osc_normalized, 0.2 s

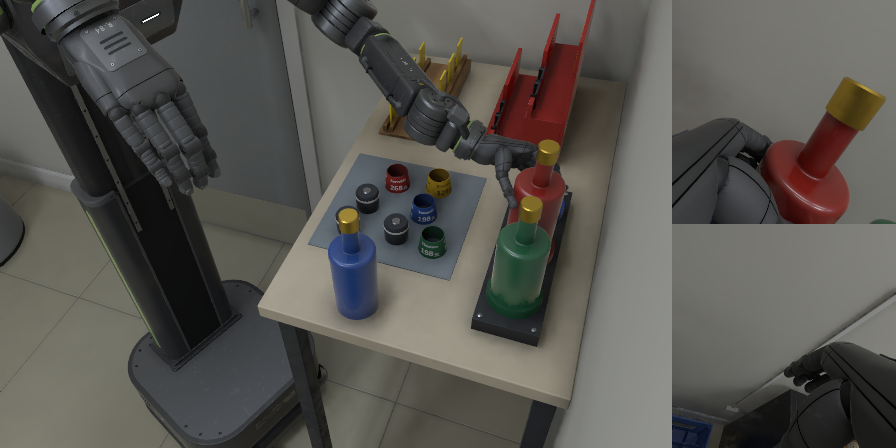R 565 -174 489, 0 0 -100, 100 0 0, 81, tips 13 -10 103, 18 89 104, 3 90 105, -11 90 102, -24 88 86. L 685 297 153, 81 -40 -42, -44 -90 0, 67, tips 12 0 104, 16 -81 107, 2 -78 105, -12 -76 102, -24 -78 90. Base. Camera 984 -358 823, -53 45 -72, 71 69 -9

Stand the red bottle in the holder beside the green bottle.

[0.000, 0.000, 0.000, 0.000, 0.000, 0.000, -1.00, 0.000, 0.000, 0.000, 0.000, 0.000, 0.000, 0.000, 0.000, 0.000, 0.000, 0.000, 0.000, 0.000, 0.000, 0.000, 0.011, -0.003, -0.013, 0.000, 0.000, 0.000, -0.28, 0.000, 0.000, 0.000, 0.000, 0.000, 0.000, 0.000, 0.000, 0.000, 0.003, -0.007, 0.000, 0.000, 0.000, 0.000, 0.000, 0.000, 0.000]
